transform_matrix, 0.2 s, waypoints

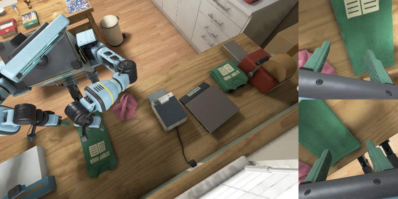R 457 -45 155, -2 7 -100, -40 -92 -6, 65. L 551 124 151, 3 -8 -100, -45 -89 5, 65. Base. Camera 840 363 874, -40 10 -91, 39 92 -7
right matrix: 0.918 -0.395 -0.025 0.457 -0.393 -0.917 0.075 -0.045 -0.052 -0.059 -0.997 0.155; gripper: 0.065
left matrix: 0.894 -0.448 0.032 0.551 -0.444 -0.893 -0.076 0.124 0.063 0.054 -0.997 0.151; gripper: 0.065
base: 0.000 0.000 0.000

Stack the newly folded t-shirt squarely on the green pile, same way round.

right matrix: 0.863 -0.504 -0.017 0.466 -0.501 -0.860 0.097 -0.044 -0.063 -0.075 -0.995 0.151; gripper: 0.070
left matrix: 0.828 -0.560 0.023 0.552 -0.556 -0.825 -0.099 0.125 0.075 0.069 -0.995 0.147; gripper: 0.070
